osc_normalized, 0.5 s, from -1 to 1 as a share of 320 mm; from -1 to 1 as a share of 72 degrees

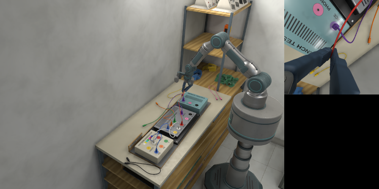R 578 -275 134, 18 -3 -98, 97 16 17, 2. Base. Camera 360 1611 1325, 26 -79 -55, -95 -30 -2

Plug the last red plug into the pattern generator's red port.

[-0.132, 0.071, 0.116, -0.093, -0.006, -0.136, 0.99, 0.000, 0.000, 0.000]
